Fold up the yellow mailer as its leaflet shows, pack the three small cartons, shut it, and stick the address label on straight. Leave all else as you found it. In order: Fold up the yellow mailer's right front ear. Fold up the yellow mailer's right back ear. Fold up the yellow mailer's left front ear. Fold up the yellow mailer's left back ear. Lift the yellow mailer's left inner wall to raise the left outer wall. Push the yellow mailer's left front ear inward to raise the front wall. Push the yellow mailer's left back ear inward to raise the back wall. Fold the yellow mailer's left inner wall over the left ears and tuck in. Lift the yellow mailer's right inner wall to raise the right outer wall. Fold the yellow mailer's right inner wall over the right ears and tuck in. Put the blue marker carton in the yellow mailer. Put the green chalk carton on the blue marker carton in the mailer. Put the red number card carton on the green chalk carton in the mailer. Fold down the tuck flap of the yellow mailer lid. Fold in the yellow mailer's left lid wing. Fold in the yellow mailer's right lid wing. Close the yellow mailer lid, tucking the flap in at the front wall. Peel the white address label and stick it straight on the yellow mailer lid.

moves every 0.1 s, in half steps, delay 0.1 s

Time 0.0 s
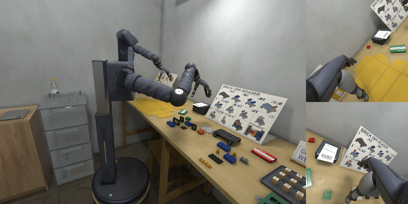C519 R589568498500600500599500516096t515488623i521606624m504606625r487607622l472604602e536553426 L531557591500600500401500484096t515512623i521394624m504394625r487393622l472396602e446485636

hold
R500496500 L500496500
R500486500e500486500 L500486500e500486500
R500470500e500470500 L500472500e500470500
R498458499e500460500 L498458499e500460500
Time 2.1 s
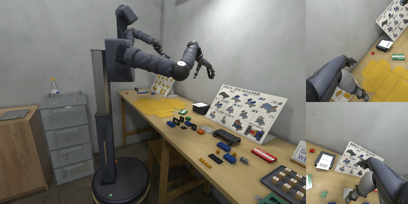C519 R589534498500600500599500516096t515488623i521606624m504606625r487607622l472604602e536519426 L531524591500600500401500484096t515512623i521394624m504394625r487393622l472396602e447451636

hold
hold
B496500505
B484500519
R497498501 L496498501 B469499537
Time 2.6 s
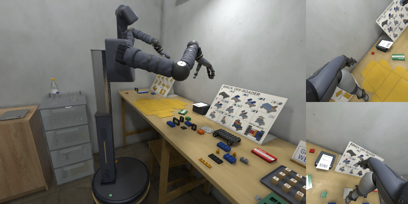C519 R589534498500600500599500517096t515488623i521606624m504606625r487607622l472604602e535519426 L531524592500600500401500483096t515512623i521394624m504394625r487393622l472396602e445451636

R486494504 B457498553
L476494502 B449497562
R482490502 B446497565
B448497561
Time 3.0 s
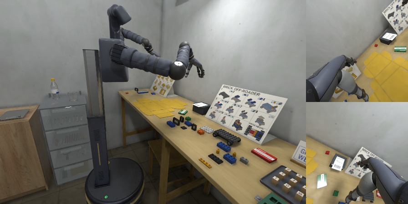C519 R574535517500600500595500530096t515488623i521606624m504606625r487607622l472604602e530519437 L503524601500600500405500470096t515512623i521394624m504394625r487393622l472396602e411451632

B456498551
L516502497 B468499536
R514506496 B483499519
hold
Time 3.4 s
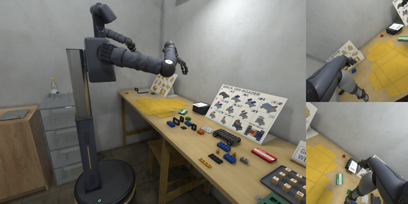C519 R551534533501600500589499545096t515488623i521606624m504606625r487607622l472604602e522519449 L467523605501600500411501455096t515512623i521394624m504394625r487393622l472396602e374451622

R508504501 L511504504
hold
hold
hold
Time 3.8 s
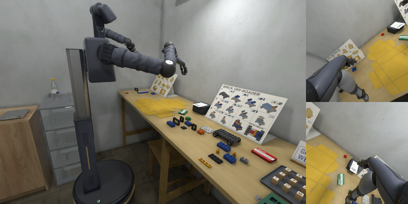C519 R551535534500600500589500546096t515488623i521606624m504606625r487607622l472604602e522519449 L468524606500600500411500454096t515512623i521394624m504394625r487393622l472396602e372451621

hold
L498498499
hold
R504502501
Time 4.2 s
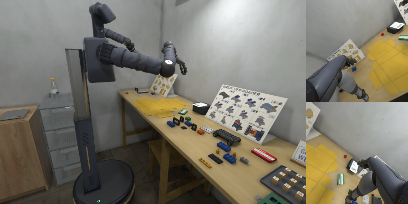C519 R550534534500600500589500546096t515488623i521606624m504606625r487607622l472604602e522519449 L467523605500600500411500454096t515512623i521394624m504394625r487393622l472396602e372451621

B500500500
R496498501
R491500508505500504500
R482504521512498508500e500500500
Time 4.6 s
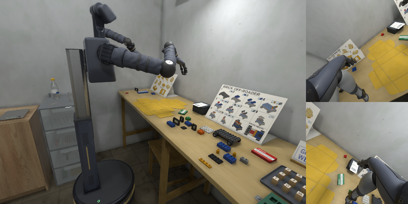C519 R551534534500600500589500546096t515488623i521606624m504606625r487607622l472604602e522519449 L467524605500600500411500454096t515512623i521394624m504394625r487393622l472396602e372451621

R471510535518496515500e500500500
R459510547525496521500e500500500
R445510557531496527500e499502502
R430506565537496536500e499502502
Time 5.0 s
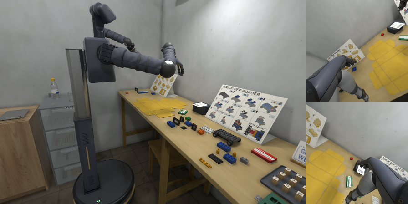C519 R544536542490599513588503548096t515488623i521606624m504606625r487607622l472604602e522519449 L467524605500600500411500454096t515512623i521394624m504394625r487393622l472396602e372451621

R416500569541498548500e498508499
R404490571544502557500e499506497
R396480570545506568500e499506497
R393468565545508581500e498506499
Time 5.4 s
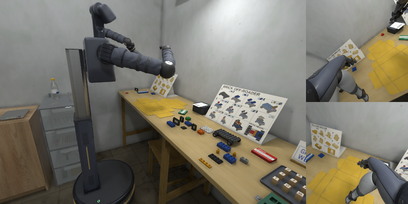C519 R526535557459582539584517552096t515488623i521606624m504606625r487607622l472604602e521520449 L467523605500600500411500454096t515512623i521394624m504394625r487393622l472396602e372451621

R396454558541510592500e498508499
R406440548538514601500e498508499
R423432541533518608500e498508499
R445428532527520615500e498508499
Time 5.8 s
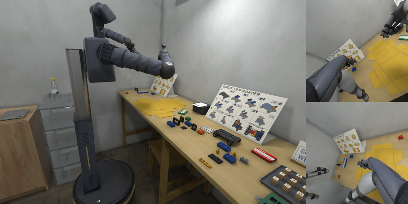C519 R502524571426528562566551556096t515488623i521606624m504606625r487607622l472604602e521521450 L467524605500600500411500454096t515512623i521394624m504394625r487393622l472396602e372451621

R470430526520522621500e498508499
R495438520513522623500e497508501
R520454517509522623500e497510501
R538472513506524620500e497510501
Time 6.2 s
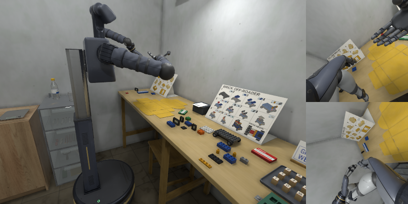C519 R496506578446456572515579560096t515488623i521606624m504606625r487607622l472604602e521522450 L467523605500600500411500454096t515512623i521394624m504394625r487393622l472396602e372451621

R550490508503524615500
R558508505501524610500
R559528501500524601500
R556540498498524592500
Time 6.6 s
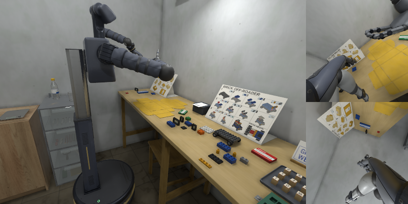C519 R508503580511434574460565564096t515488623i521606624m504606625r487607622l472604602e521524450 L467524605500600500411500454096t515512623i521394624m504394625r487393622l472396602e372451621

R551550494497524583500
R543552491497522571500
R533550490497520558500e498504499
R525542489497516547500e500496500
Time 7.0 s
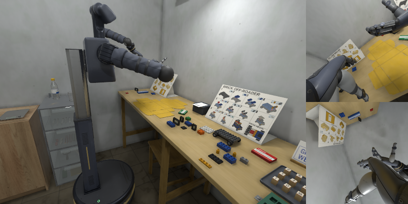C519 R521514579559457568440534573096t515488623i521606624m504606625r487607622l472604602e520526450 L467523605500600500411500454096t515512623i521394624m504394625r487393622l472396602e372451621

R518532491499514535500e501500498
R513524494499510523500
R505512497499504510500
hold
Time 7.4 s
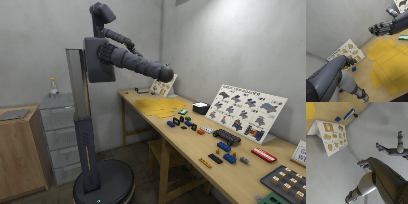C519 R526522576575477562441518579096t515488623i521606624m504606625r487607622l472604602e520526450 L467524605500600500411500454096t515512623i521394624m504394625r487393622l472396602e372451621

hold
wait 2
Li498500500m500512501r500507501l500501500
Li496500500m500543488r500533498l502518507
Li495500500m501558464r502561474l505549500
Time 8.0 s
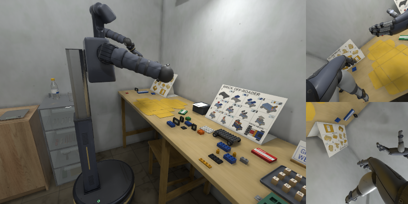C519 R526522576575478562441518579096t515488623i521606624m504606625r487607622l472604602e520526450 L467523605500600500411500454096t515512623i521394624m504396626r487395622l472396602e372451621

Lm502543455r502554453l507562474
Li498500500m502519466r504530452l505543455
Lr502507473l503515462
Lm500502493r500501492l501500480
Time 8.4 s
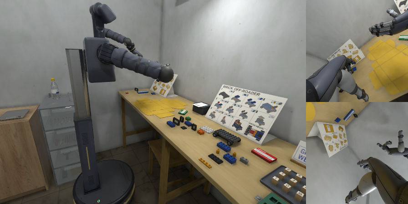C519 R526522576575478562441518579096t515488623i521606624m504606625r487607622l472604602e520526450 L467523605500600500411500454072t515512623i516396624m506454582r490459579l478461581e372451621

Lm500501495r500500494
Rm500499500 Ll501500496
Ri498500500m500488501r500494501l500499501 Lr500499497
Ri496500500m500457488r500467498l502482507 Lr500500499l500500499
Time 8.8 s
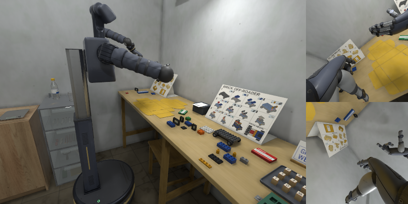C519 R526522576575478562441518579096t515488623i521606624m504606625r487607622l472604602e520526450 L467523605500600500411500454072t515512623i515394624m506456575r490460567l479461560e372451621

Ri495500500m501442464r502438474l505451500
Rm502457455r502445453l507438474
Ri498500500m502481466r503470452l505457454
Rr501493473l503485459
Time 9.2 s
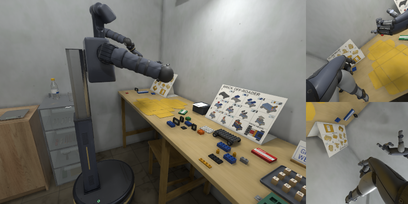C519 R526522576575478562441518579073t515488623i516605624m505548593r489546597l476554601e520526450 L467523605500600500411500454072t515512623i515394624m506457574r490460566l479461560e372451621

Rm500498493r500499491l500500480
Rm500499495
Rr500500498l500500498 Le499514510
Rr500500498 Le500542532
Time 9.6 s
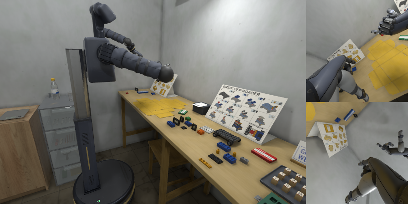C519 R526522576575478562441518579072t515488623i515605624m506544576r490539570l478539561e520526450 L467523605500600500411500454072t515512623i515394624m506457574r490460566l479461560e372451621

Rr500500498 Le500562542
Rr500500498 Le503566541
Le507564536
Le509558530
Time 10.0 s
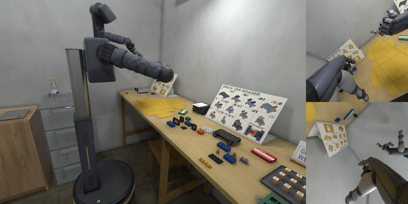C519 R526523576575478562441518579072t515488623i515606624m506543574r490539568l478539560e520526450 L467524605500600500411500454072t515512623i515394624m506457574r490460566l479461560e372462629

Rr500501499 Le508552526
Le509550522
Le511546518
R500500500 Le509542516
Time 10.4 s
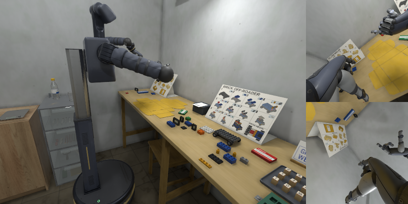C519 R526522576575478562441518579072t515488623i515606624m506543574r490540566l478539560e520526450 L467523605500600500411500454072t515512623i515394624m506457574r490460566l479461560e374474635

Le510540514
Le509536511
Le509532510
Le512532508
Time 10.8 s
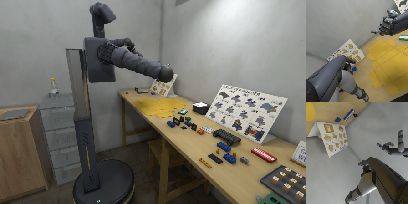C519 R526522576575478562441518579072t515488623i515606624m506543574r490540566l478539560e520526450 L467524605500600500411500454072t515512623i515394624m506457574r490460566l479461560e376482638

Le512534508
Le511528506
hold
hold
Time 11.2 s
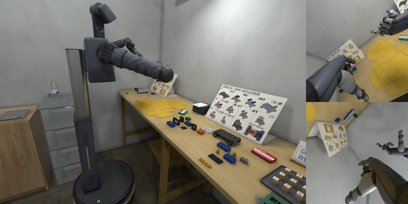C519 R526522576575478562441518579072t515488623i515606624m506543574r490540566l478539560e520526450 L467524605500600500411500454072t515512623i515394624m506457574r490460566l479461560e379489639

hold
hold
L500498500e502506501
R500498500 Le504508499
Re506498502 Le504512501
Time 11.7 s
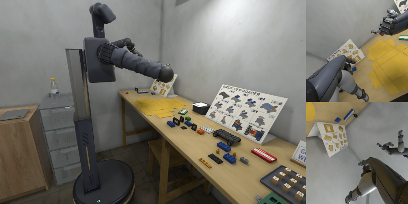C519 R526522576575478562441518579072t515488623i515606624m506543574r490540566l478539560e520526450 L467523605500600500411500454072t515512623i515394624m506457574r490460566l479461560e379490639

Re506498502 Le504514499
Re506502502 Le504516499
Re508502503 Le504518499
Re508504503 Le507522498
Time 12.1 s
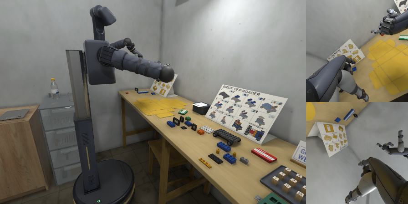C519 R526522576575478562441518579072t515488623i515606624m506543574r490540566l478539560e521526450 L467523605500600500411500454072t515512623i515394624m506457574r490460566l479461560e380493639

Re508504503 L500498500e507524498
Re508504503 Le509524499
R500498500e506504502 Le509524499
Re506504502 Le509522499
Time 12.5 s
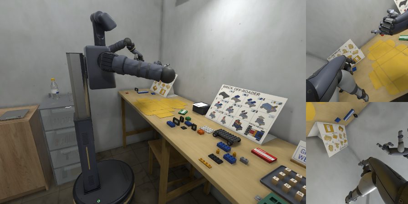C519 R526522576575478562441518579072t515488623i515606624m506543574r490540566l478539560e523527450 L467523605500600500411500454072t515512623i515394624m506457574r490460566l479461560e381498639

Re504504501 Le508522496
Re504506501 Le510524497
Re504506501 Le510524497
Re502504501 Le510524497
